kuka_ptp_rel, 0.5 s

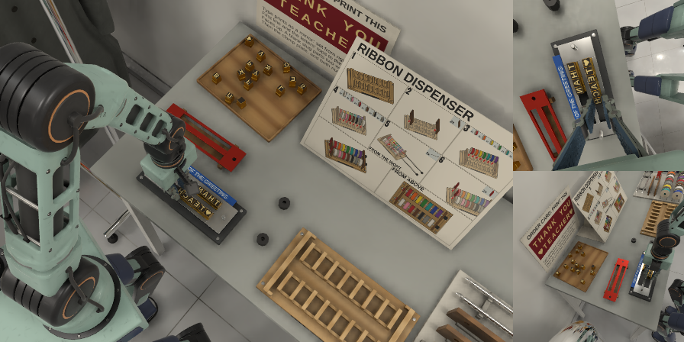R joints -23 19 0 142 0 19 -82, 303 118 50, 0 0 -100, -97 -26 0, 18. Torso joints 363. Camera 171 -299 1129, 25 30 -92, 81 -59 3

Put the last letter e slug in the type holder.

PTP_REL {A1 1.60, A2 -2.35, A3 0.82, A4 -4.77, A5 -0.46, A6 7.17, A7 -2.64}
GRIP(17.8)
